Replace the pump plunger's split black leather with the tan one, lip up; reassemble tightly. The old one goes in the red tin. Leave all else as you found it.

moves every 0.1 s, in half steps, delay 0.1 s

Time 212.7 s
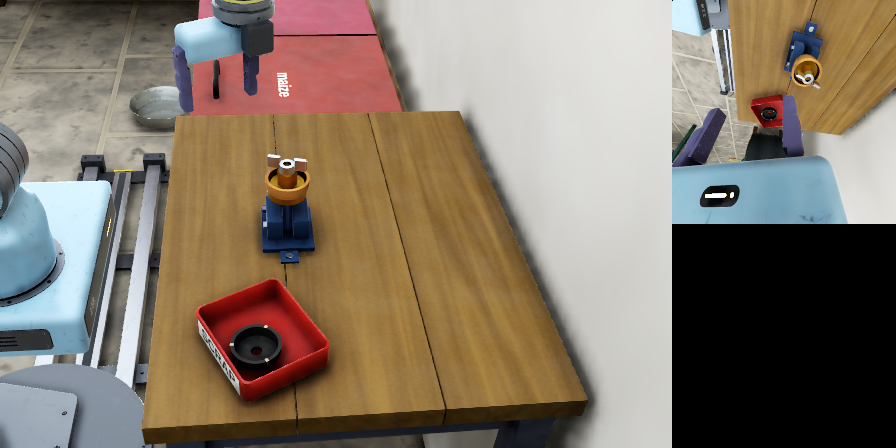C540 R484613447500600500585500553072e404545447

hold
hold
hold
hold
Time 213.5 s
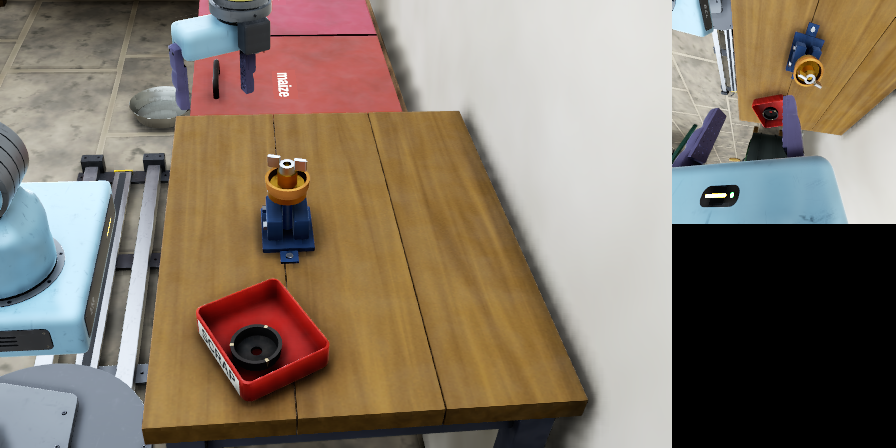C540 R483613447500600500585500553072e404545447

done
